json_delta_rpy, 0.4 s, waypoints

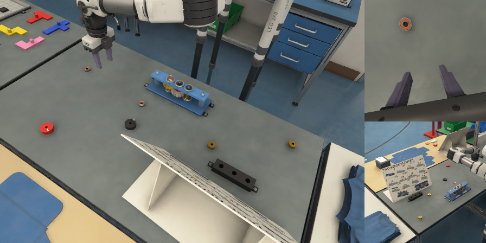R 635 -322 74, -1 0 -100, -100 -2 1, 50. Base. Camera 1132 273 662, -56 -26 -79, -52 85 9

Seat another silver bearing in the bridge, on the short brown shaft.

{"arm": {"position": {"x": 24.5, "y": -80.7, "z": -34.1}, "rotation": {"roll": -0.3, "pitch": -0.4, "yaw": 0.0}}, "base": {"forward": 0.1, "left": 0.0, "turn_left": 0.0}}
